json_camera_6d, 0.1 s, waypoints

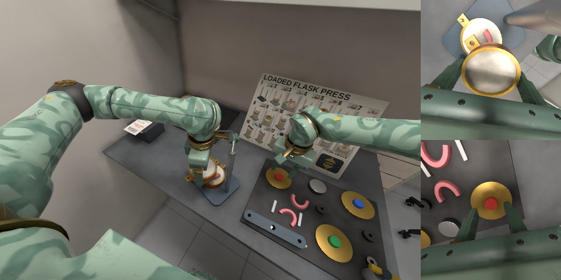R 251 107 545, 1 70 71, -79 -43 43, 46. L -24 89 501, -1 69 72, -16 71 -68, 92. Base. Camera 537, 0 -70 -72
{"right": {"position": [0.251, 0.107, 0.545], "rotation": [-0.608, 0.568, -0.555, -0.794, -0.429, 0.431], "gripper": 0.046}, "left": {"position": [-0.024, 0.089, 0.501], "rotation": [0.987, 0.125, -0.105, -0.163, 0.713, -0.682], "gripper": 0.092}, "base": [0.000, 0.000, 0.000]}

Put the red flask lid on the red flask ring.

{"right": {"position": [0.251, 0.106, 0.544], "rotation": [-0.601, 0.568, -0.562, -0.799, -0.421, 0.428], "gripper": 0.046}, "left": {"position": [0.008, 0.079, 0.528], "rotation": [0.999, 0.037, -0.033, -0.049, 0.720, -0.692], "gripper": 0.082}, "base": [0.000, 0.000, 0.000]}
